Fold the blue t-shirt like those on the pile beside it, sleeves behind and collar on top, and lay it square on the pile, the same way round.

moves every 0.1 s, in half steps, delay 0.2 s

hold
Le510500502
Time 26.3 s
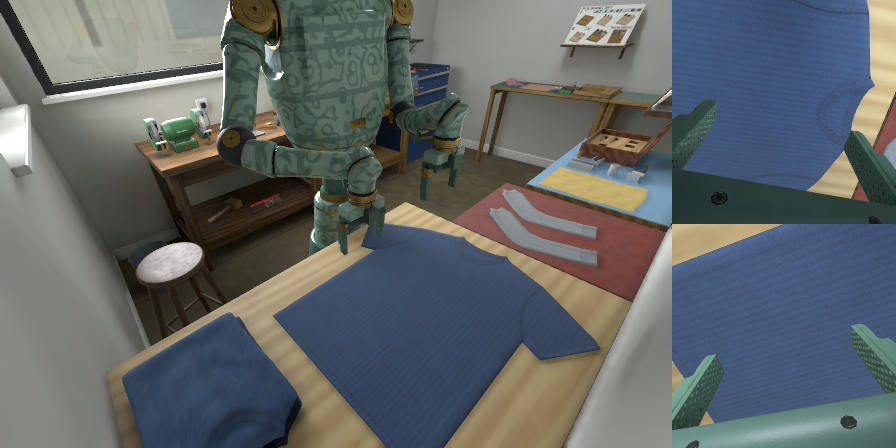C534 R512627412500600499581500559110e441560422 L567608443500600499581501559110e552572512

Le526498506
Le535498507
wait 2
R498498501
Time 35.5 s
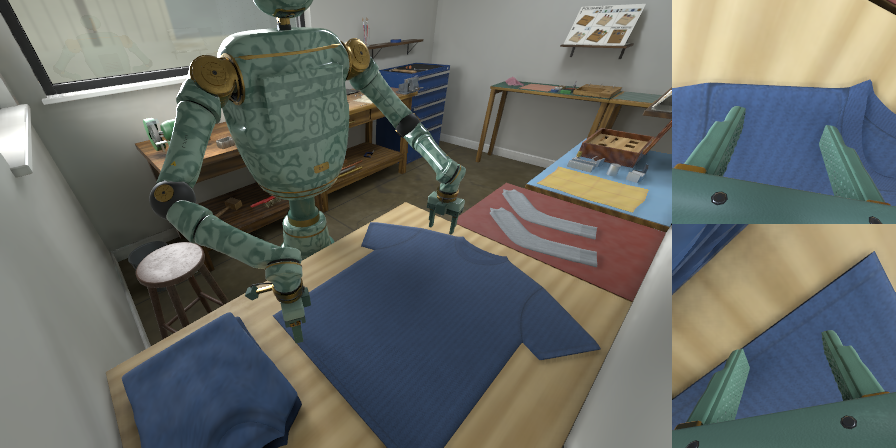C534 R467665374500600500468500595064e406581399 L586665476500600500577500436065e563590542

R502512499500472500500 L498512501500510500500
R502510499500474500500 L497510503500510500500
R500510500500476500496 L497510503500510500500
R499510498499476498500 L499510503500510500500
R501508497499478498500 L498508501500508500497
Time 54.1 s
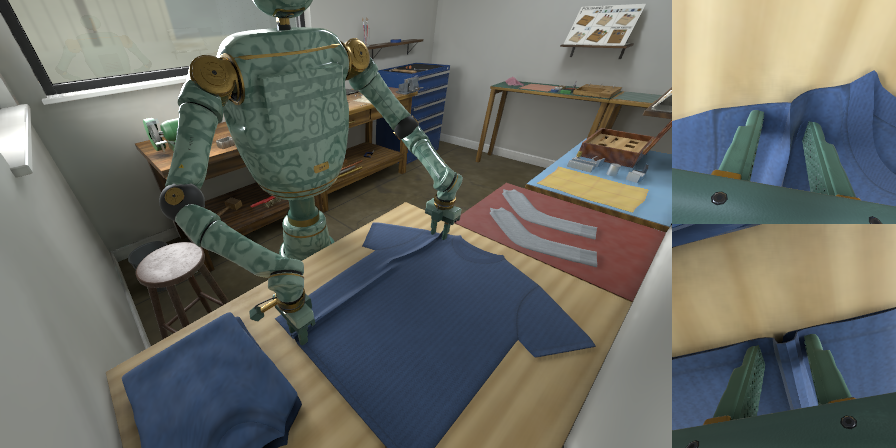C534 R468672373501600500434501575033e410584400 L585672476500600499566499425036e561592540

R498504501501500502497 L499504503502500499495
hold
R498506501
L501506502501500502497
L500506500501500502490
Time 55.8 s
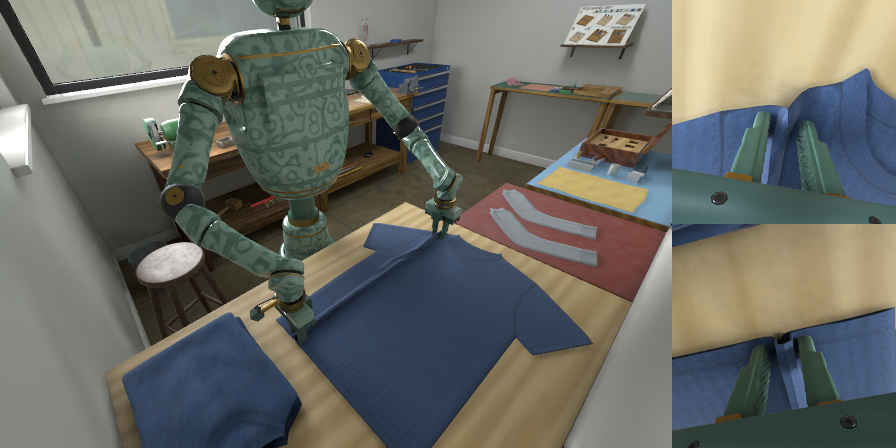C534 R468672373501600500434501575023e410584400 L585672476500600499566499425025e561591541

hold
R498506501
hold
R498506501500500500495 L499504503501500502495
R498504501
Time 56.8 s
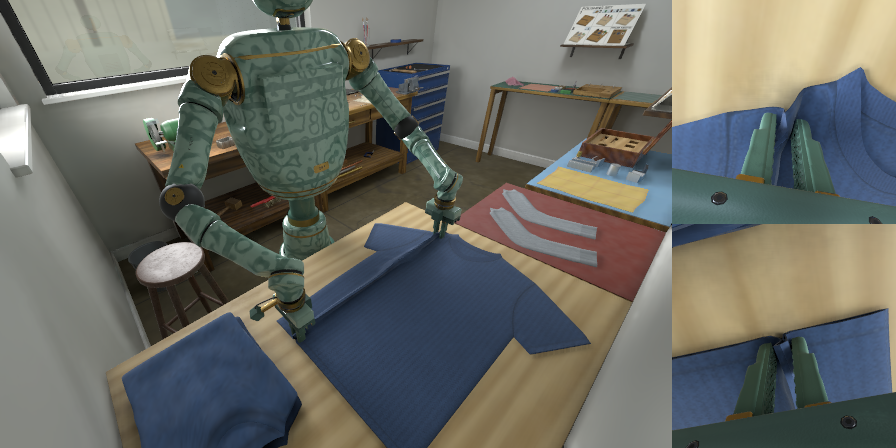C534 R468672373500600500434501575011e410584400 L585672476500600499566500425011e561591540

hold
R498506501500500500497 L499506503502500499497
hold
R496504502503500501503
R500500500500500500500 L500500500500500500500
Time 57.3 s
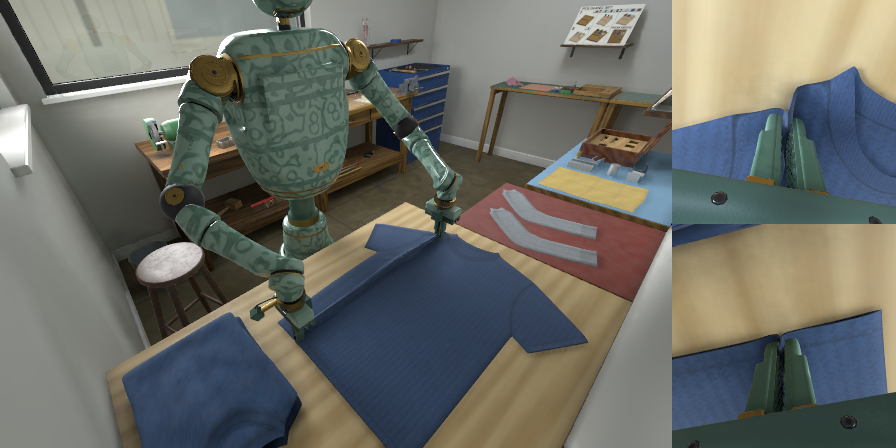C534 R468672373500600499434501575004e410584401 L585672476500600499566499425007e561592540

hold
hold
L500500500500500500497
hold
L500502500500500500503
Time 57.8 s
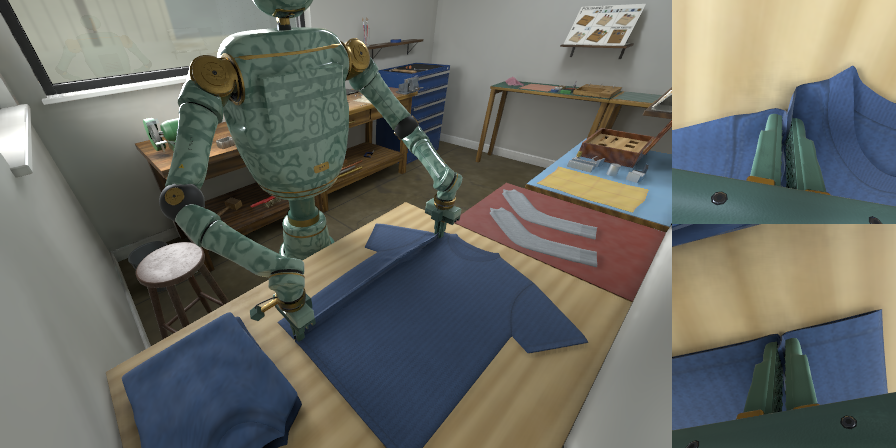C534 R468672373501600499434501575005e410584400 L585672476500600499566499425004e561591540

L501502502500500500495
hold
hold
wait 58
R500500500500500500507
hold
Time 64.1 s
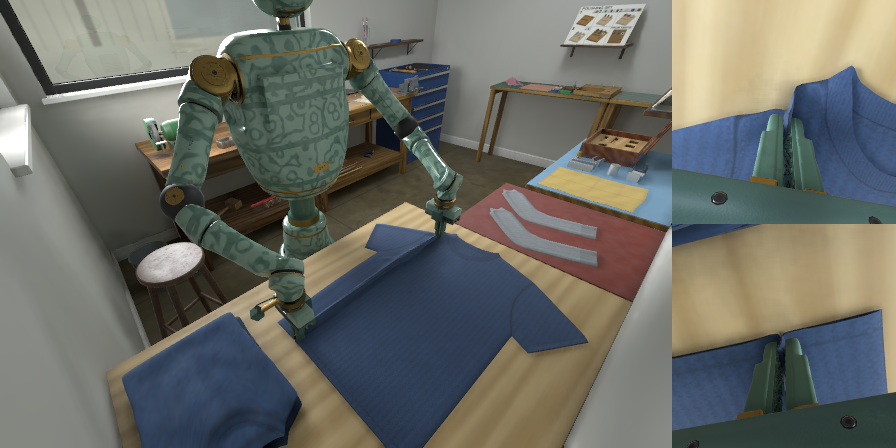C534 R468672373501600499434501575005e410583400 L585672476500600499566499425004e561591540

hold
hold
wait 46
R500502500500500500494
R500502500500500500494
hold
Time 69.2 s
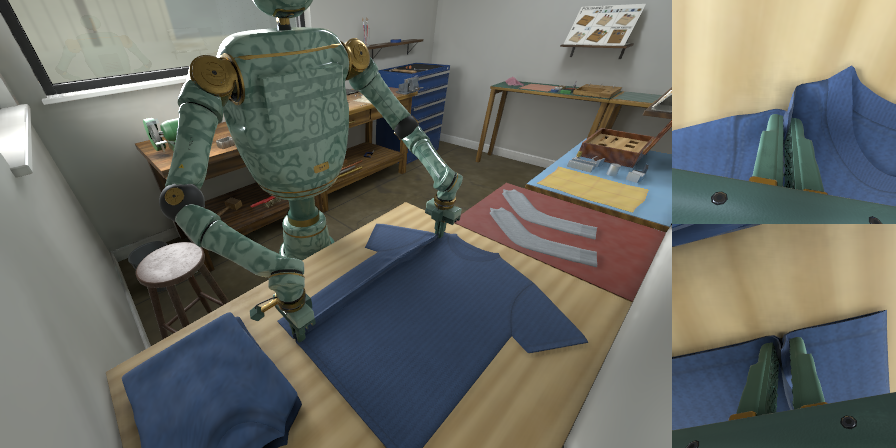C534 R468672373501600499434501575005e410584400 L585672476500600499566499425004e561591540

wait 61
R500488500 L500490500
R500476500497500499500 L500476500499500498500
R500468500497500497500 L500466500497500497500
R498464501497500497500 L500462500497500497500
R500458500497500497500 L500458500497500497500
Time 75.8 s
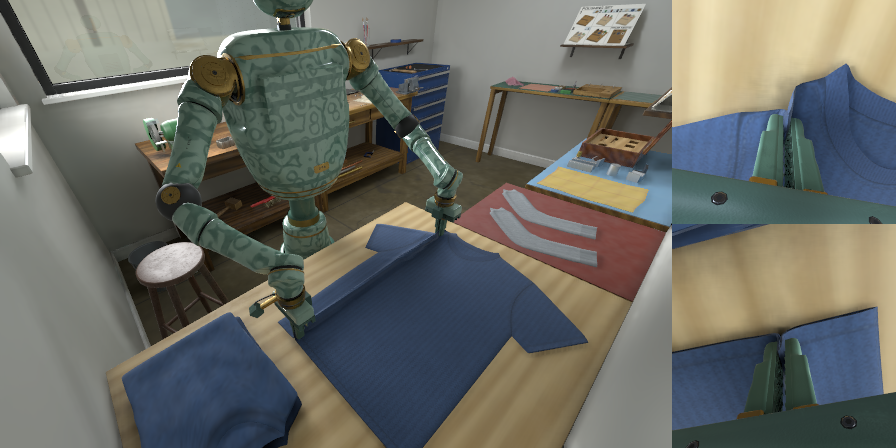C534 R468668373501600498434503575005e407582399 L585668476501600498566497425004e563590543

R502456499497500497500 L502454499496500495500
R502450499496500495500 L502450499496500495500
R500448500496500495500 L502448499497500497500
R499446498497500497500 L502446499497500497500
R501444497496500495500 L499444498496500495500
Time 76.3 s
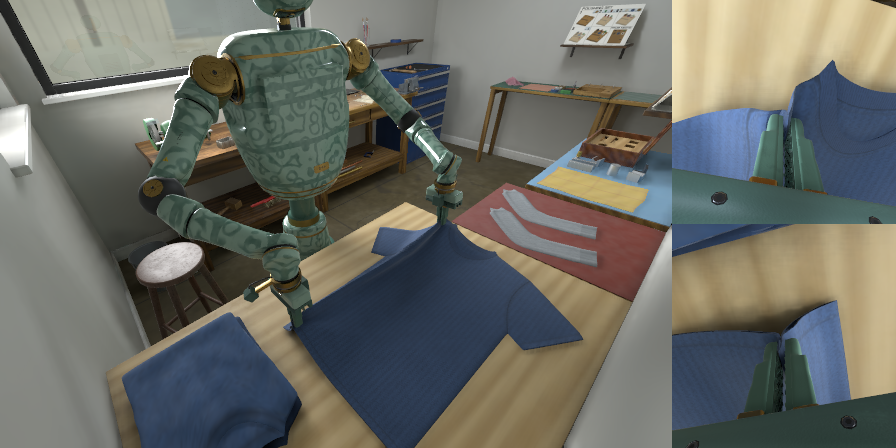C534 R469656373505600494434508575005e402577397 L586656476505600494566493425004e565587548

R500444500496500495500 L502444499496500495500
R500446500497500497500 L502446499494500496500
R500446500497500497500 L502446499494500496500
R500448500496500495500 L502446499496500495500
R501452497496500495500 L501450497497500497500
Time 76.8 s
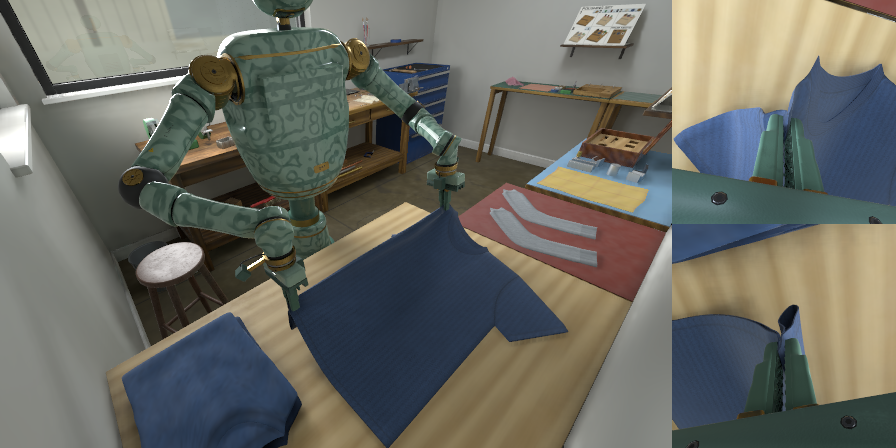C534 R469641373509599490435513575005e396571395 L586641476509599490565486425004e569582552

R501454497497500497500 L499454498497500497500
R500458500497498497500 L500458500497500497500
R500462500497500497500 L503460501497500497500
R500466500 L502464499497500497500
R500472500497500499500 L500472500498500496500
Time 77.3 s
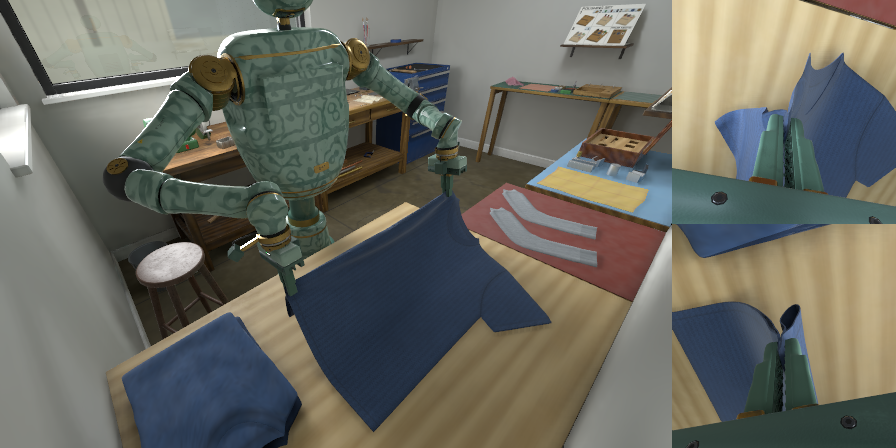C534 R469628372513598486435519574005e392565393 L586628475512598486565482426004e573577555

R500484500 L500484500
R500494500
hold
hold
hold
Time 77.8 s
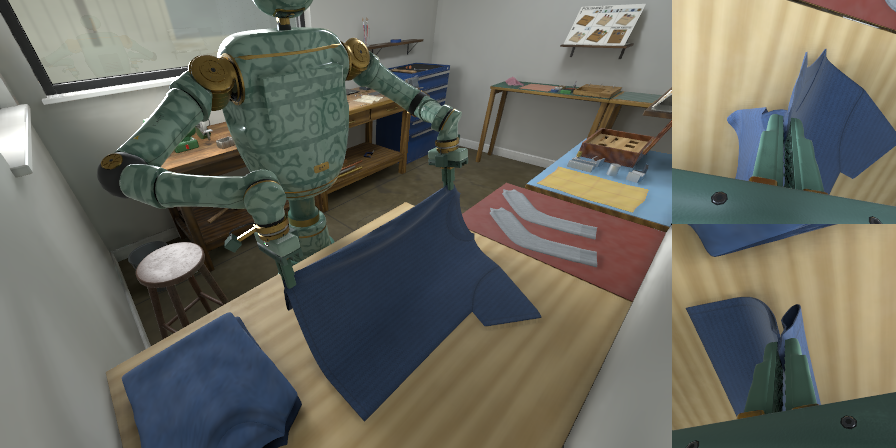C534 R469623372513598484435521574005e391562392 L586623475514598485564480426004e574574556

hold
hold
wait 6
R498486501499500498500 L498484501497500499500
R496470502497500497500 L499470503497500497500e501494508
R494460502496500495500 L498462505496500495500
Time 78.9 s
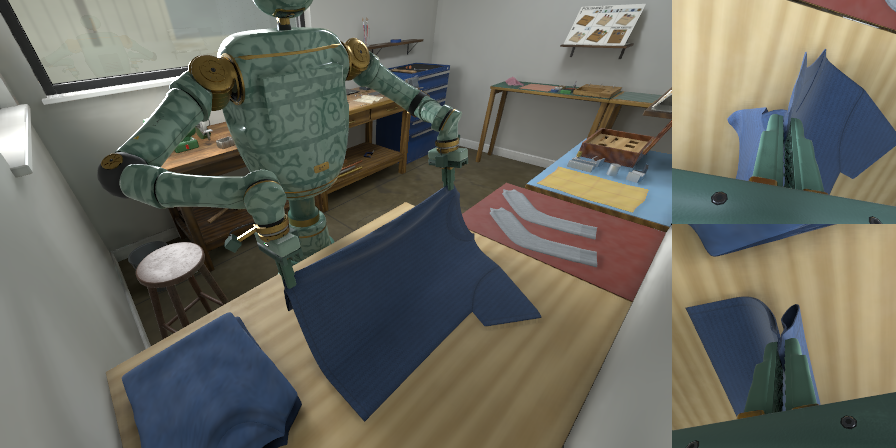C534 R469623372513598484435521574005e391562392 L586623475514598485564480426004e574574556

R497458503496500495500 L495458504496500495500
R497454503497500497500 L497454503496500495500
R496450502494500496500 L499450503494500496500
R494446502494500496500 L497446503494500496500
R494442502496500495500 L496440506494500496500
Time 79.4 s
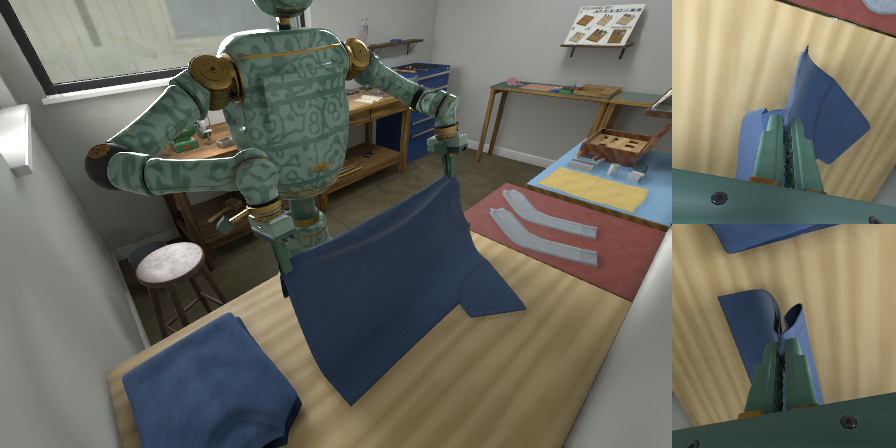C534 R468610373518596480436527572005e386556392 L586610476518596480563473428004e576569559

R494440502495500493500 L498438505493500494500
R495436504493500494500 L498434505493500494500
R495432504493500494500 L496434506493500494500
R495432504493500494500 L498432505493500494500
R494430502493500494500 L497430503493500494500
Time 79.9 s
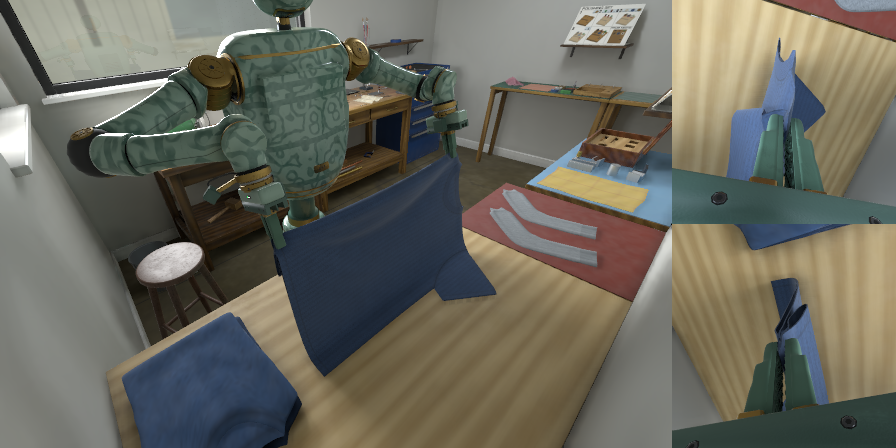C534 R467593374523594474438535571005e382548392 L585593477523594474562465429004e580560562

R494430502493500494500 L495430504493500494500e509472501
R494428502493500494500 L496428506492500492500e508470499
R493430503493500494500 L498430505492500492500e509468501
R494430502493500494500 L498430505493500494500e509468501
R495430504493500494500 L496430506493500494500e508468499
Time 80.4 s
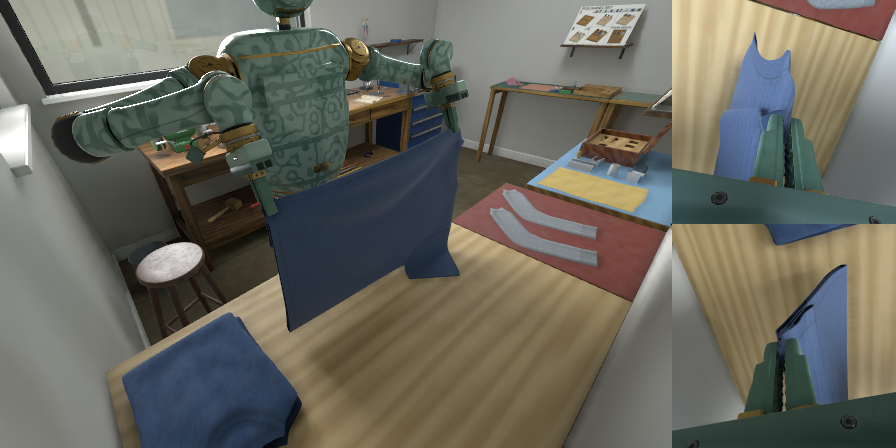C534 R465574375528590468440543568005e379541392 L584574479529590468559457432004e583551562

R495432504493500494500 L498432505493500494500
R494436502493500494500 L498434505493500494500
R494438502495500493500 L497436503493500494500
R494440502496500495500 L497440503493500494500
R496444502494500496500 L497444503493500494500
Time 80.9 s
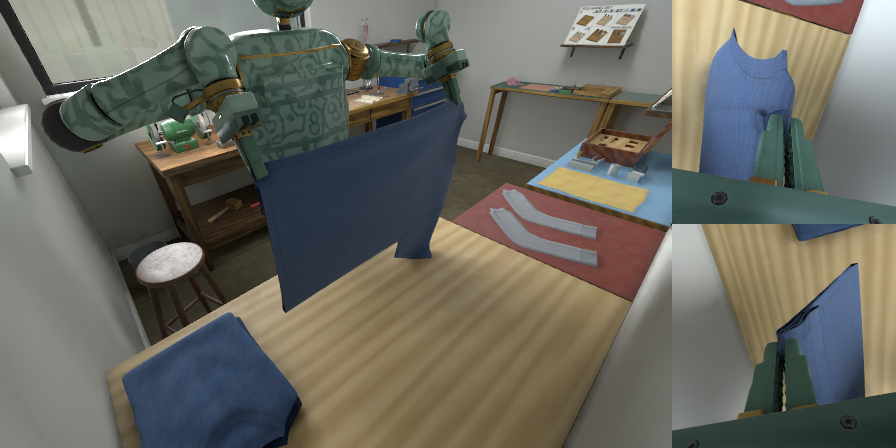C534 R464555376534586462443550565005e379536392 L583555480533586462557450435004e585542562

R496448502494500496500 L498448505495500493500
R496454502496500495500 L498452505496500495500
R496458502496500495500 L497456503494500496500
R497462503497500497500 L499462503
R499466503497500497500 L499468503497498497500
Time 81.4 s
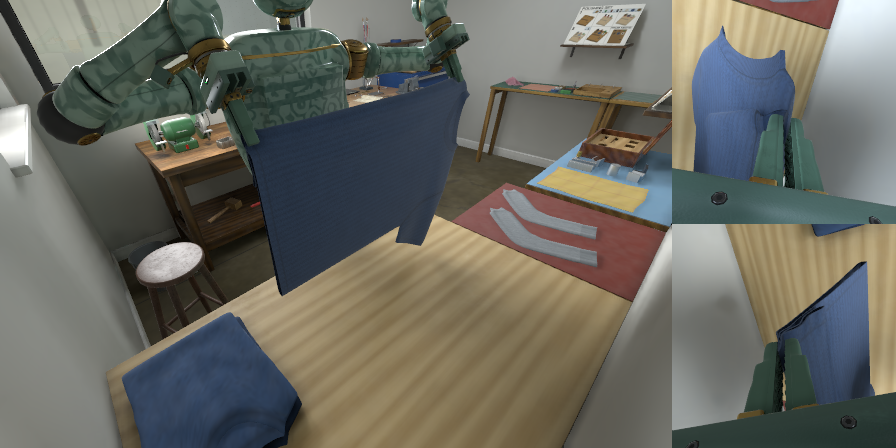C534 R463542376537583459445556563005e380532391 L582541481537583457554444438004e586535561

R500480500 L501480502
R497494499 L501494502499500498500
R497500499498500501500
hold
hold
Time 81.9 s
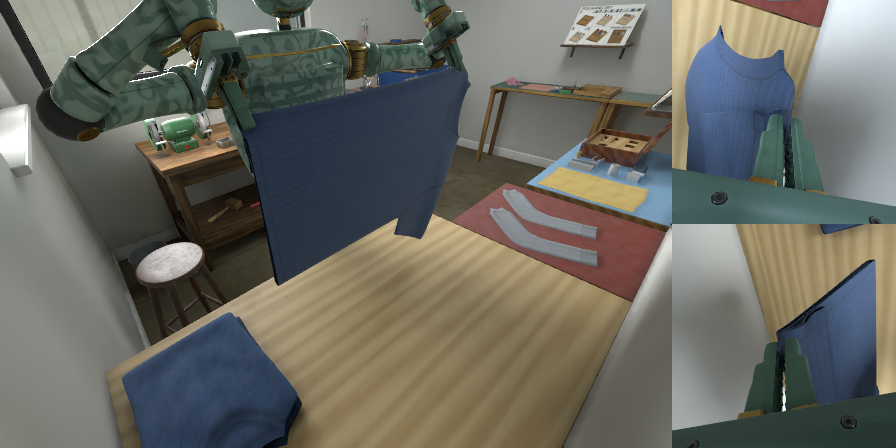C534 R463537377538582457446557562005e381531390 L582537481538582457554442439004e586533560

hold
hold
hold
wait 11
R492502508503500501500 L492502508503500501500
R486506514503500503500 L486506514503500503500
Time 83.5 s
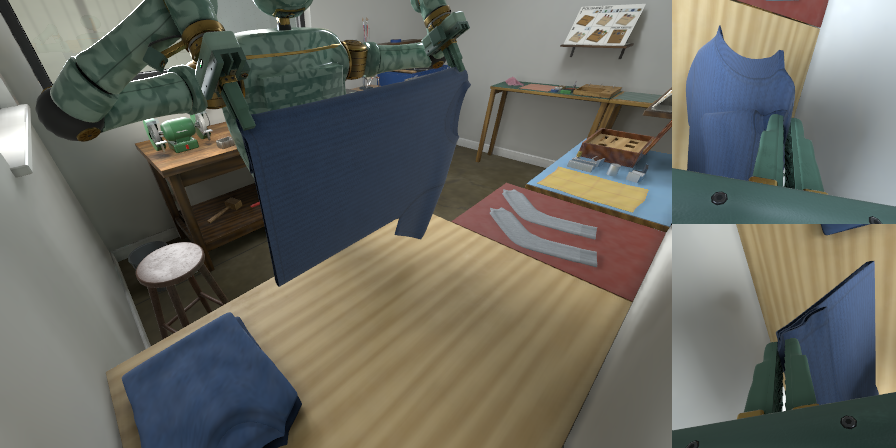C534 R463537377538582457446557561005e382531390 L582537482538582457554442439004e586533560

R484508518504500505500 L485506517504500505500
R485508517504500505500 L485508517504500505500
R486508514506500504500 L489510515506500504500
R488510512507502506500 L488510514506500504500
R488512512505502507500 L488510514506500504500
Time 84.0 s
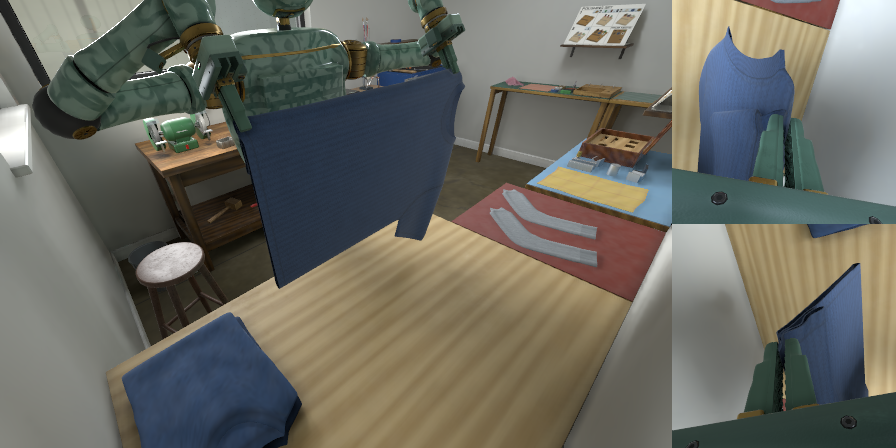C534 R460539380536585460444553563005e379530392 L579539485535585460556447437004e585532563

R488512512504500505500 L490512513507500506500
R489514511506500504500 L491514510
R493514509504500505500 L492514508503500503500
R492516508503500503500 L494516507503500503500
R494518507503500503500 L495520509503500503500
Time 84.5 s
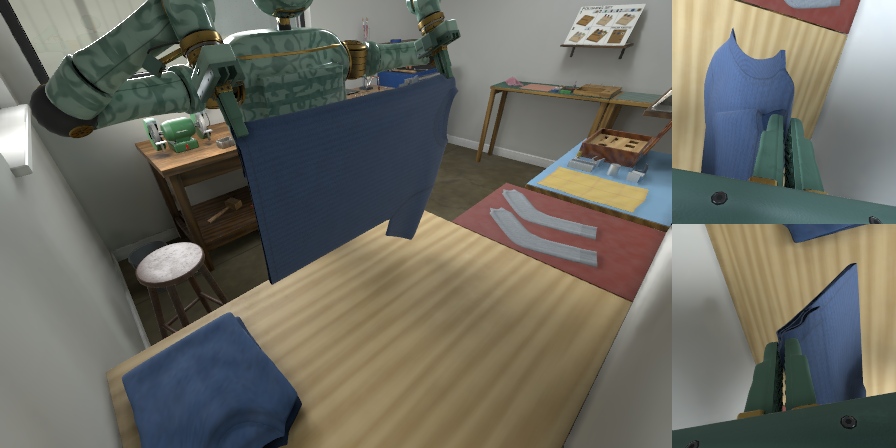C534 R457543383532588464442548566005e377530393 L577543488531588464558452434004e584531565

R493520505 L494520507503500503500
R497518503501500502500 L497516503e499512498
R501514497 L504514498e500514496
R507512491499500498500 L510514492499500498500e500510500
R515510483497500497500 L515510485497500497500e501512493
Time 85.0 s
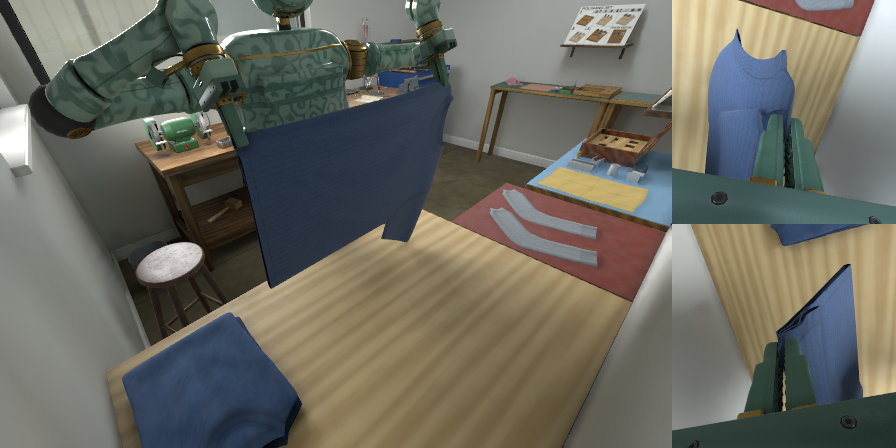C534 R456548385529590467441545567005e375531394 L575548489529590466559455433004e584534566

R520510476497500497500 L521508478496500495500e505518485
R526510470497500497500 L527510471496498495500e507520480
R530510468494500496500 L530510468496500495500
R528510469494500496500 L528512469496500495500
R527514471496500495500 L527512471496500495500
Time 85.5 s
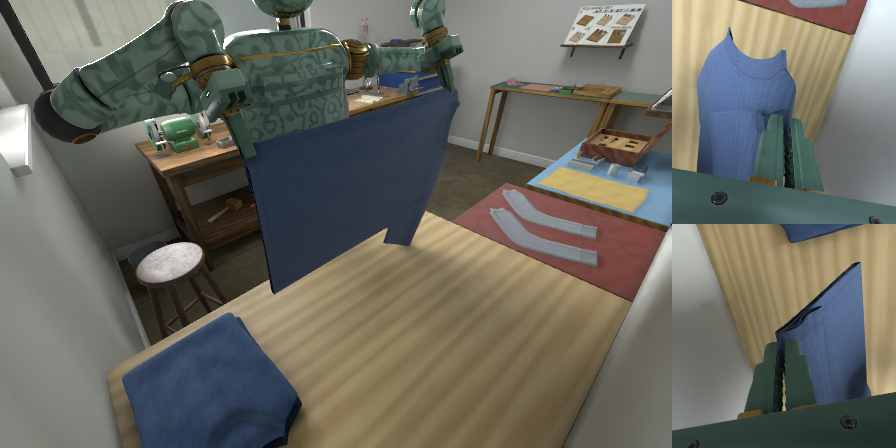C534 R461551378532588465442547566005e379534392 L581551483531588464558452434004e585539562

R523518473 L526518474496500495500
R523522473497500497500 L526522474
R525528472495500498500 L526528474496500495500
R525532472494500496500 L525532472
R523536473 L526536474496500495500
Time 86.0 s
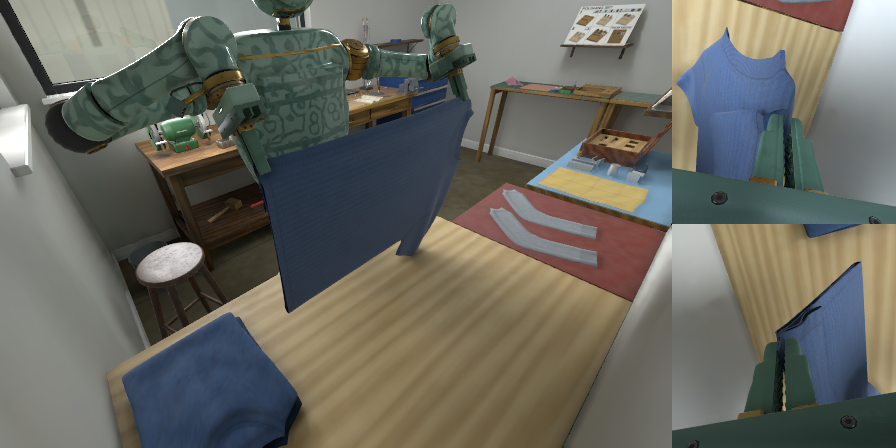C534 R468556370534586462443551565005e384538389 L588557475533586461557449435004e585546557

R523538473497500497500 L524538475496498495500
R525542472496500495500 L523540473496498495500e491544484
R525544472496502495500 L525542472496500495500e489546485
R525542472497502497500 L526544474e489542485
R524538475495500498500 L525540477497500497500
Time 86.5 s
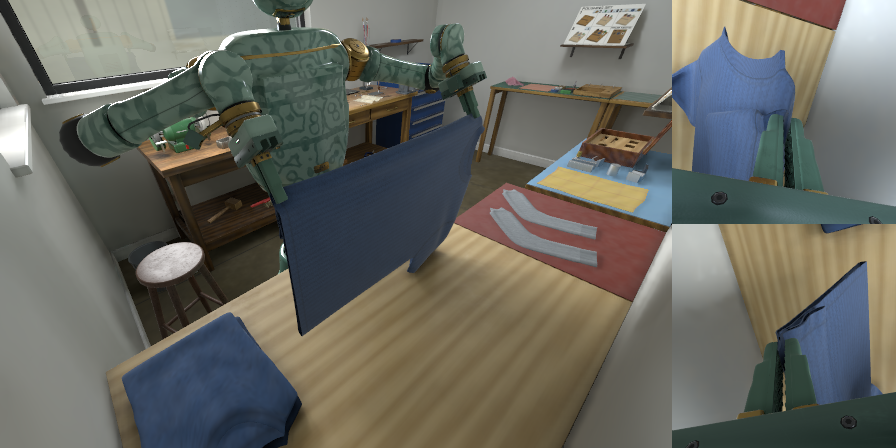C534 R475568362536584459445555563005e387545389 L595567467536584459555445437004e583557553

R513524484 L515524485
R502508495 L505506496498500496500
R498500501499500498500
R499498503
hold
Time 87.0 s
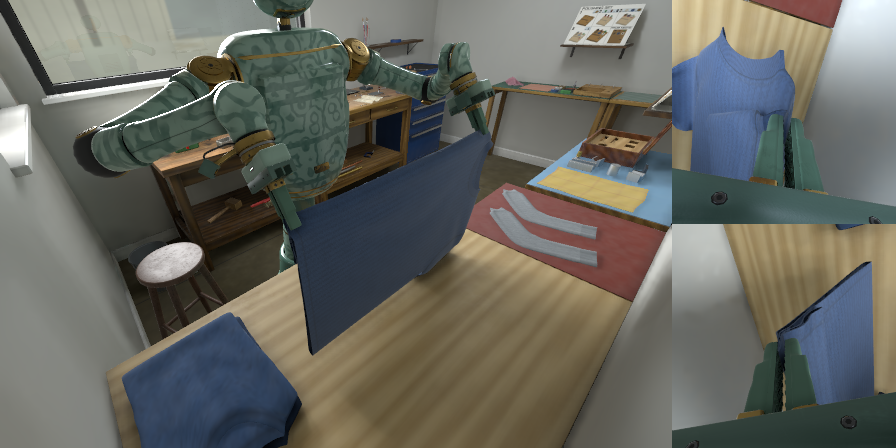C534 R479575358537582457446557562005e389548388 L599574463537582457554443438004e582562551

hold
hold
hold
hold
hold
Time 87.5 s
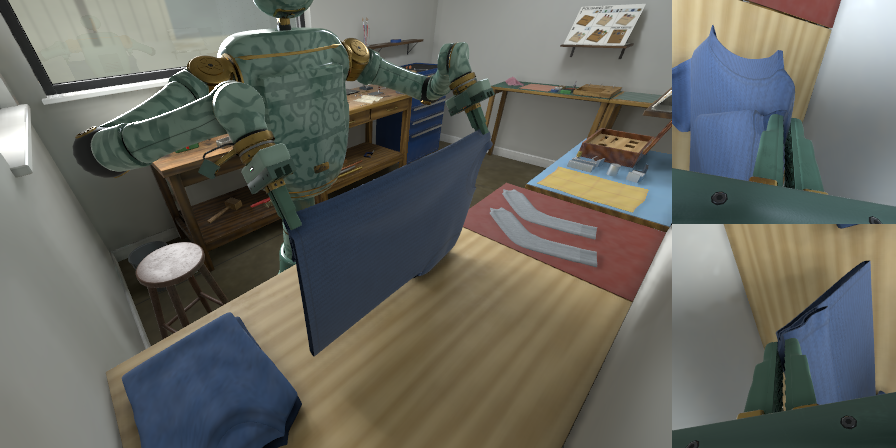C534 R479574358538582458446557562005e389548388 L599574463537582457554443438004e582562551

hold
hold
hold
hold
hold
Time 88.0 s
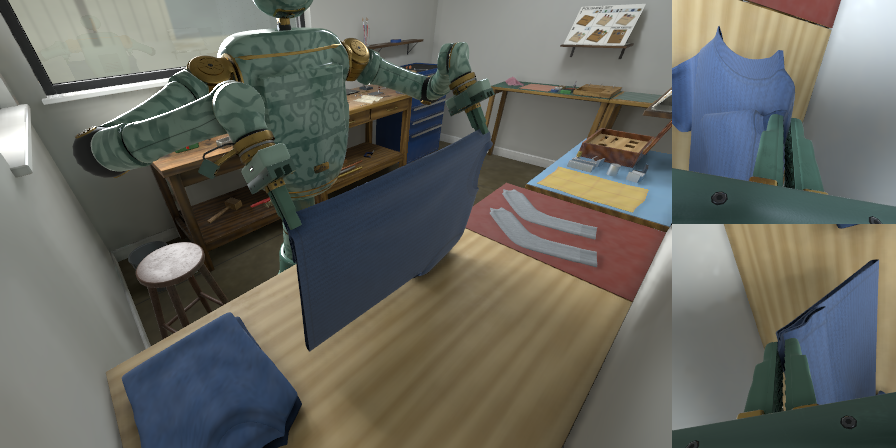C534 R479574358538582457446557562005e389548388 L599574463538582457554443438004e582562551

hold
hold
hold
hold
hold
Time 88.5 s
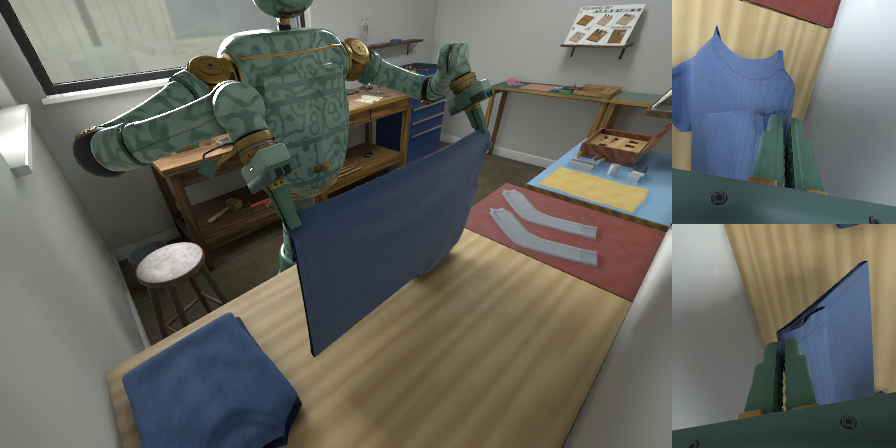C534 R479574358538582458446557562005e389548388 L599574463538582457554443438004e582562551

R504508494 L505508496
R509516490497500499500 L509516490
R512520486 L514522486497498499500
R513522484 L514522486497500497500
R513522484497500499500 L515520485
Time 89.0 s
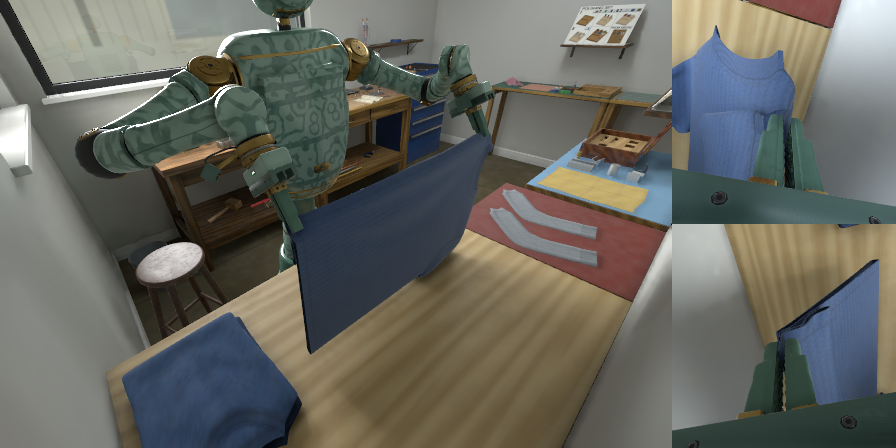C534 R480576357538582457446557562005e390550388 L600576461537582457554443438004e582563550

R515520483497502497500 L517520484498500496500
R518518480497502497500 L518522482
R520518476497500497500 L519520479497498497500
R520518476 L520518476
R522518476497500497500 L523516477497500497500
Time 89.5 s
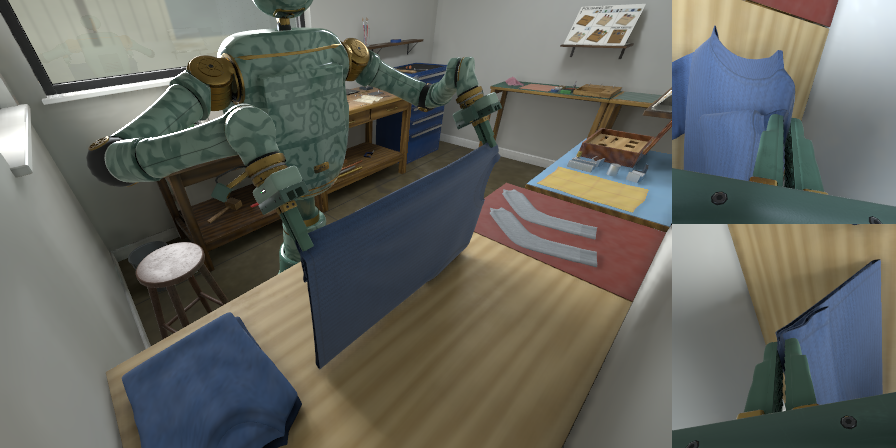C534 R485583351539581455447559561005e395555388 L605583456539581456553441439004e579569546

R522520474495500498500 L524518475496500495500
R522522476 L522522476
R522524476497500497500 L522524476
R522524476 L522524476497500497500
R522526476 L523526477
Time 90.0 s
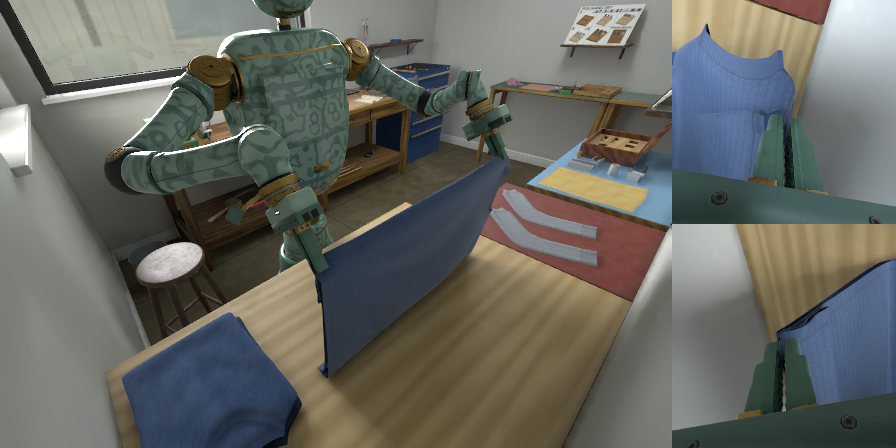C534 R491589345540579454448561559005e400558388 L610589449540579454552439441004e578572541

R522528476497500499500 L523528477
R520528476 L523528477e490516476
R520530476497502499500 L520530476497500497500
R519528477497502497500 L519530479
R518528480 L520530481
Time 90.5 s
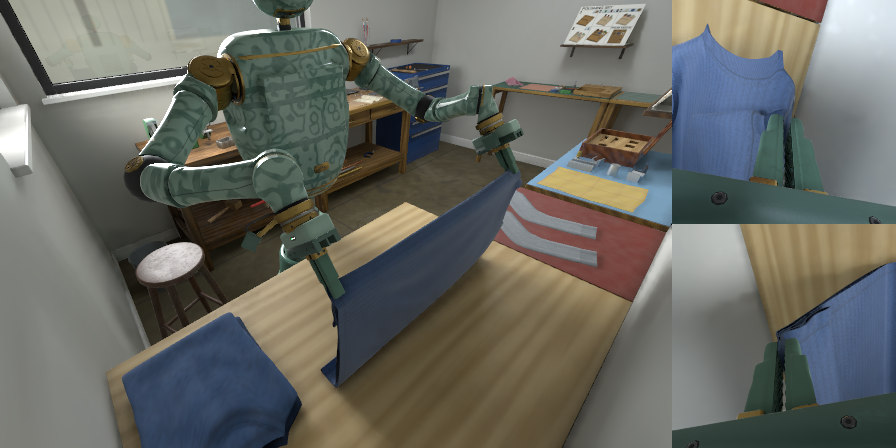C534 R497597338541578453448562559005e407563388 L617597442541578453552438441004e576575535

R518528480 L518526482
R518528480 L518526482
R516526480497500499500 L516526482498500496500
R513522484 L515524485
R507514491499500498500 L510512492
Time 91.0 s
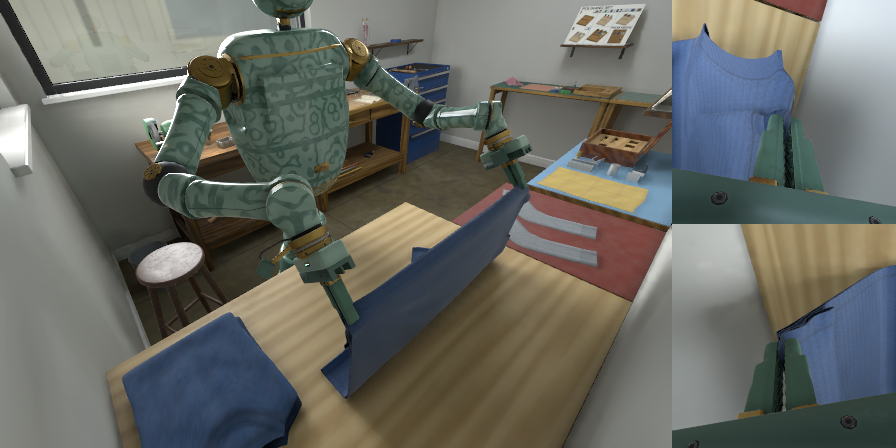C534 R503606331542577452449563558005e416567389 L623606436541578452551437442004e574577528

hold
L499498503
hold
R498498501
hold
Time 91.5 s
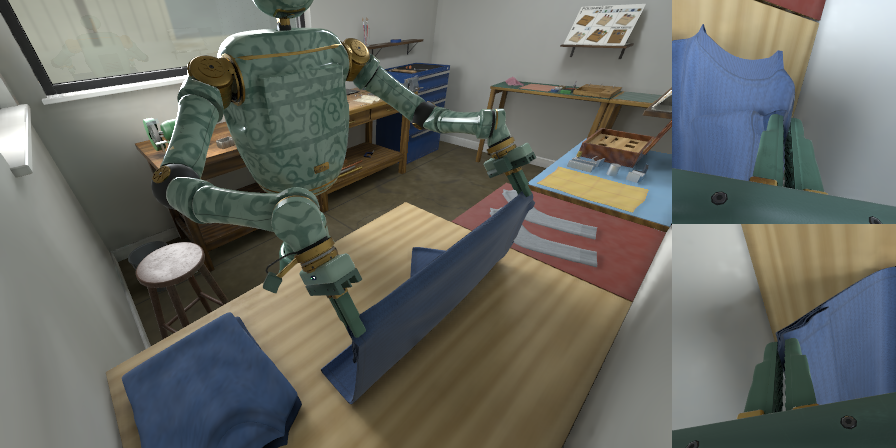C534 R505609329542577452450564558005e417568389 L624609434542577452550436442004e573577527

hold
hold
hold
hold
hold
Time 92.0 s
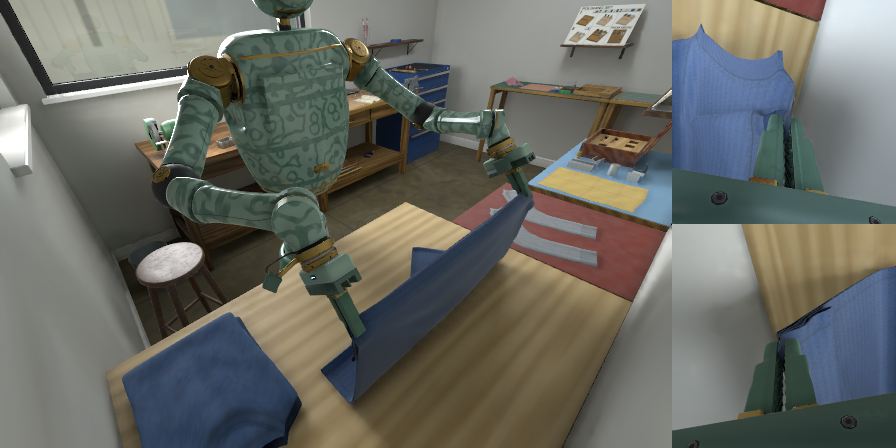C534 R505609329542577452450564558005e417568389 L624609434542577452550436442004e573577527

hold
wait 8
R492504508 L494504507
R486510512 L488510514
R485512515 L485512517
R484514518 L484514518498500501500
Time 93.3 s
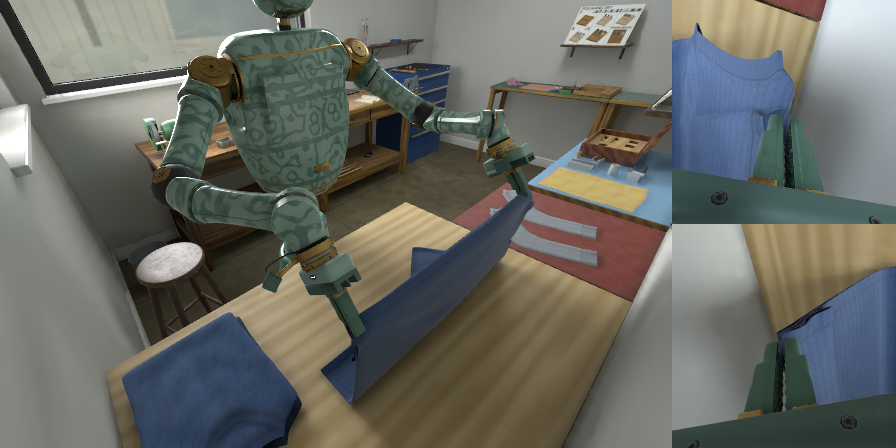C534 R504610330542577452449564558005e415569389 L623610435542577452551436442004e573578529

R482518518 L484516520
R482518518 L484518520
R482518520 L482518520
R480520519498500501500 L482520520499498498500
R480524519 L483524522
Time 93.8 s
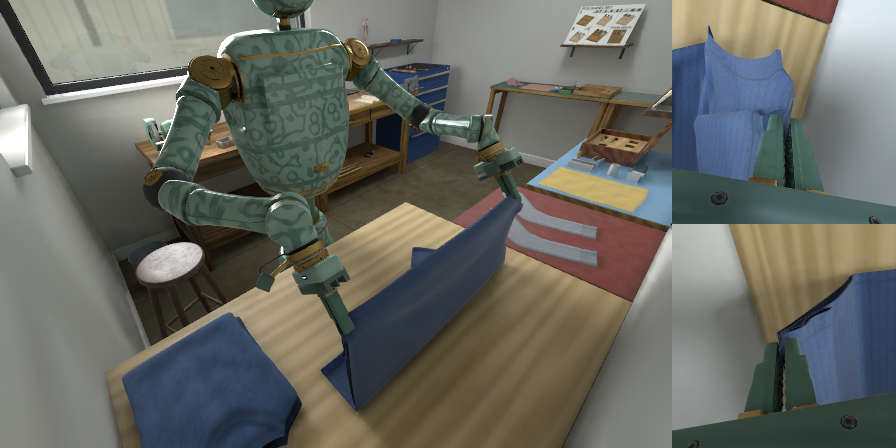C534 R499614335542577452450564558005e409570391 L619614440542577451551436443004e572581535

R481524521 L481522521
R479520522 L479520522
R477518523 L480520524
R478518524 L478518526
R478516524 L478516524
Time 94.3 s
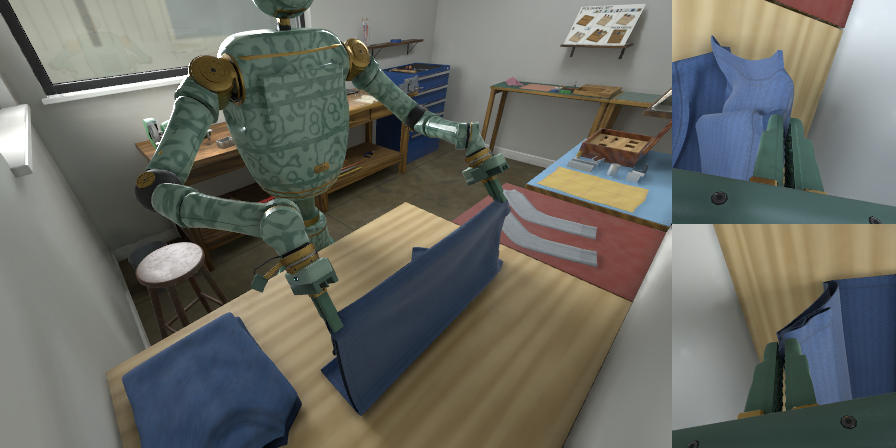C534 R495620340542576451449565557005e404572393 L614620445543576451551435443004e570583541

R480518524 L481516523
R478520520 L481518521
R480520519 L482520520
R482520518 L484522520
R485520517 L485520517
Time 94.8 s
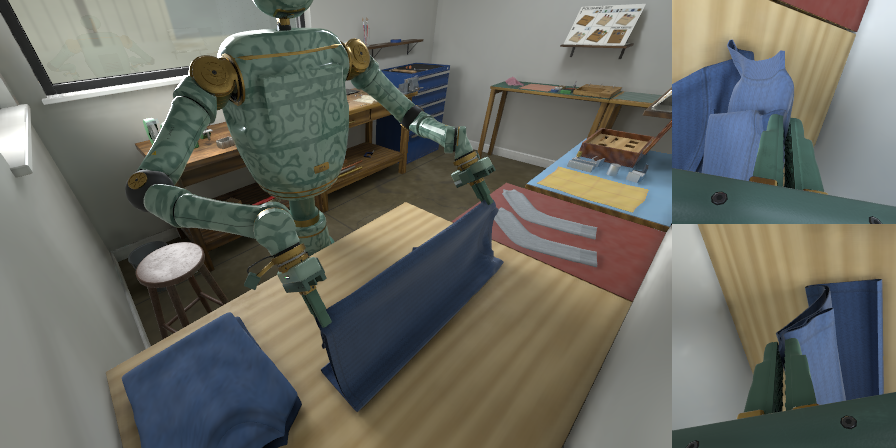C534 R488626347542576451449565557005e396573396 L608626452543576451551435443004e567585550

R485520515 L485520517
R486520514 L486520514
R488518514 L488518514
R492512508 L495510509
hold
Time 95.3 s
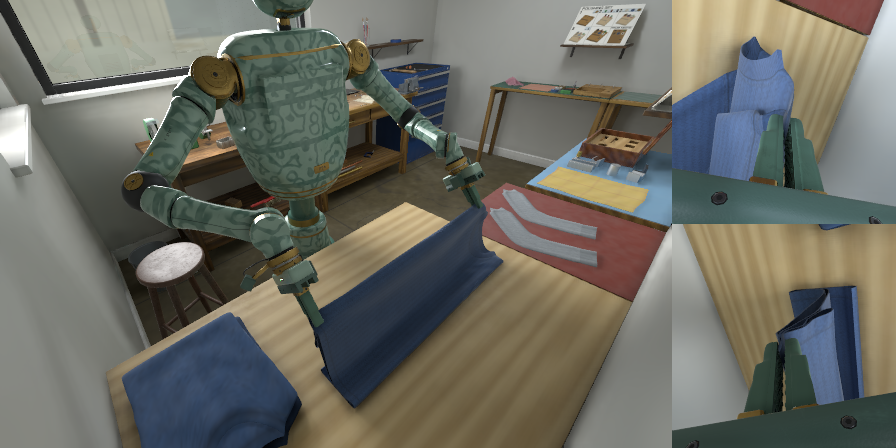C534 R485631351542576451449565557005e394574398 L605631456543576452551435443004e565586554

L500500500
hold
hold
hold
hold
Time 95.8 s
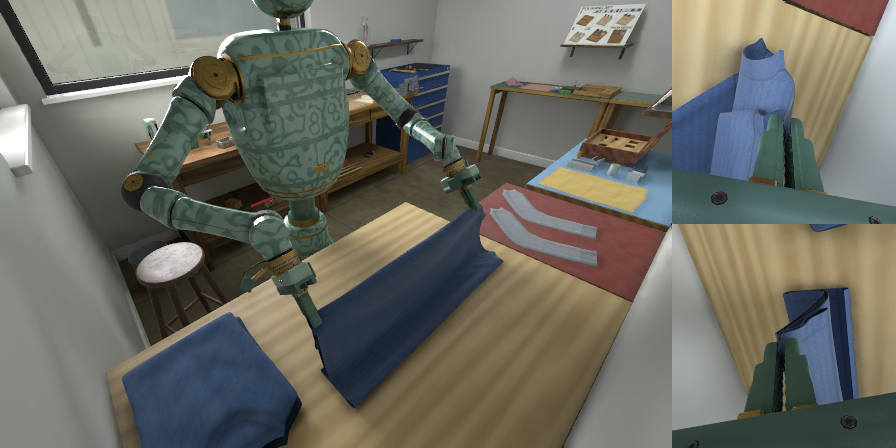C534 R484633352542576451449565557005e393575399 L604633457543576452551435443004e564587554

hold
hold
hold
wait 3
R492500508 L494500507
R486500514 L486500514
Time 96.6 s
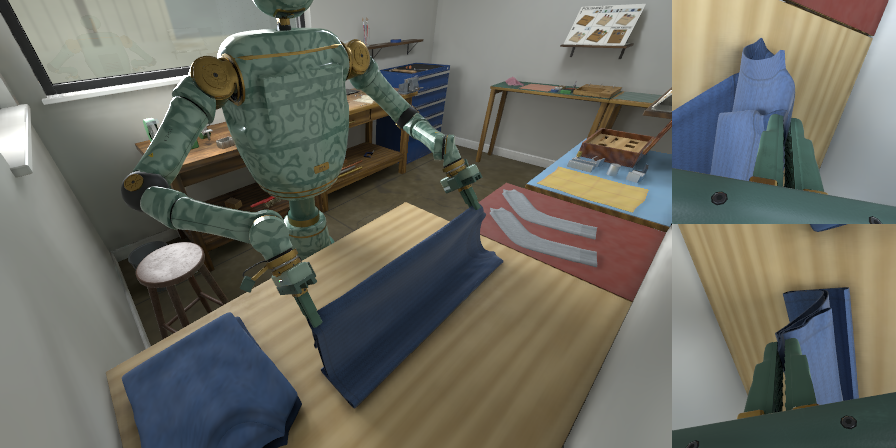C534 R484633352542576451449565557005e393575399 L604633457543576452551435443004e564587554

R483502516 L484502520500502500500
R483504516 L484504520
R484508518502500499500 L485506517
R484510520 L484508518
R482510518 L484510520
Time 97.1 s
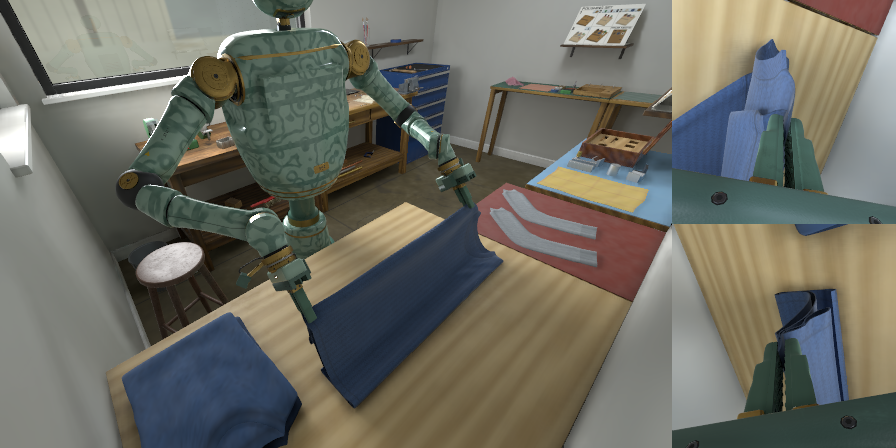C534 R480634357543576451450565557005e389574400 L600634461542577451551436443004e563586559

R482512518 L484512520
R484514518 L484514518
R485518517 L485518517
R485524515 L487524516501500497500
R486530514 L487530516
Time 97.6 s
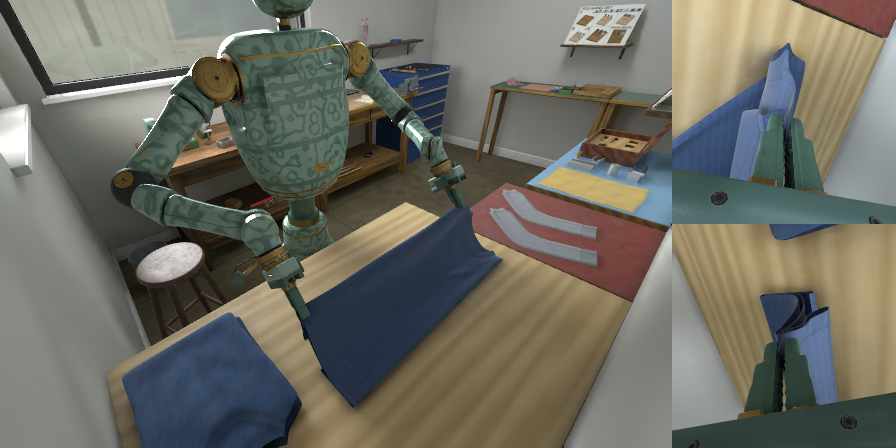C534 R476638362543576452450564557005e385574402 L596638466542577451551436443004e561586564

R486536514499502498500 L486536514499500498500
R486540514 L488540514
R486540514 L487540516
R485536515498500501500 L485534517497500499500
R484530518497500499500 L484530518
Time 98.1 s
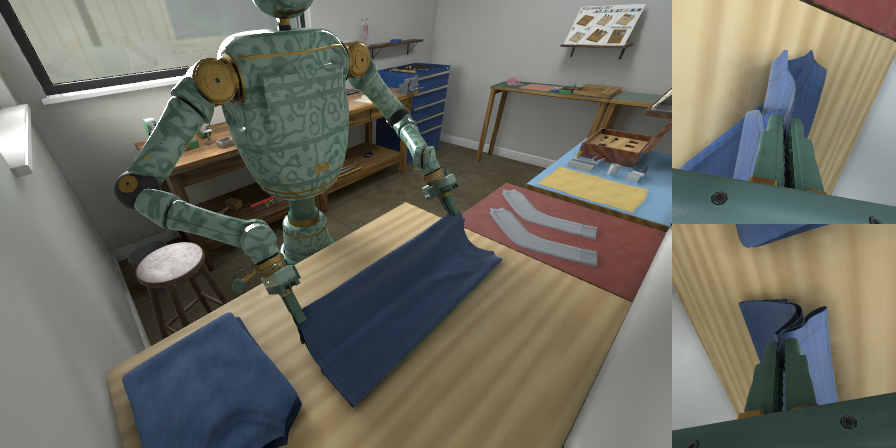C534 R473648365543576451451565558005e384578406 L592648470543576451550435443004e557589567

R481526521 L481526521499500498500
R479522522499500498500 L480522524498500496500e473508518
R479520522497500499500 L480520524e473506518
R480520519497500499500 L482522520e480504515
R484522518 L486522519e483506511
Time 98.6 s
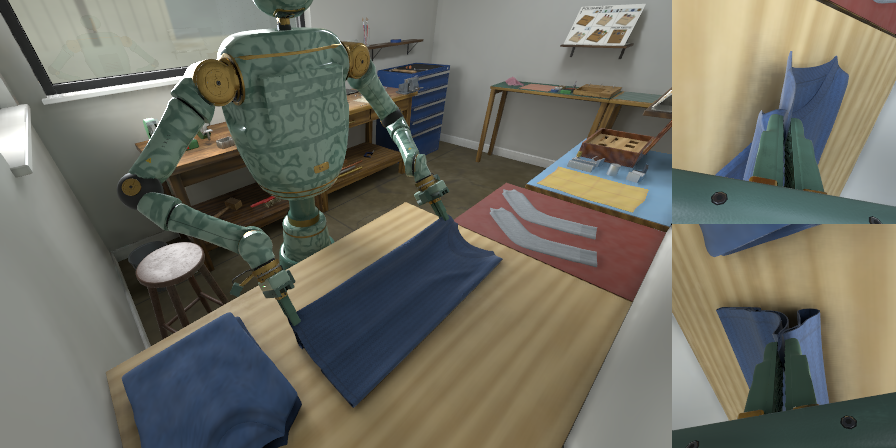C534 R468655371544575450451566556005e381580411 L587655476544575450549433444004e551590571

R486522514 L487522516
R486522514 L486524514
R488524514 L488524514
R489522511 L488522514
R490520508 L491520510
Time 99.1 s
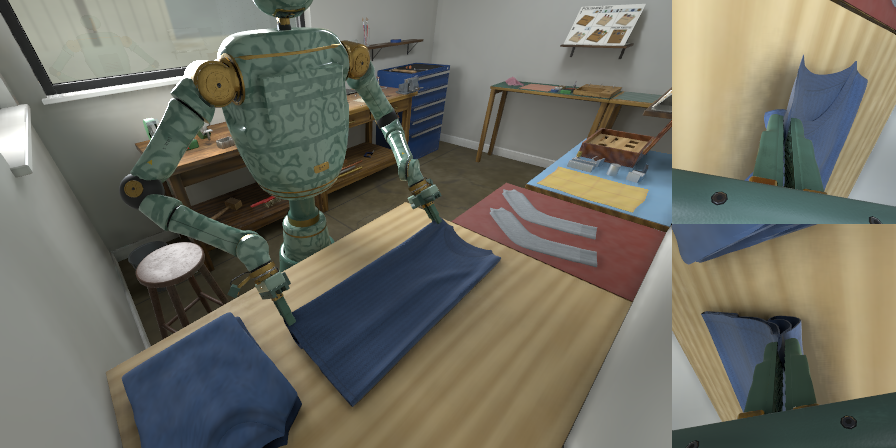C534 R464662375544574450451567556005e379583415 L583662480544575450549433444004e547592573

R490520508 L492520508
R492520508 L494520507
R494518507 L494516507
L497510503
hold
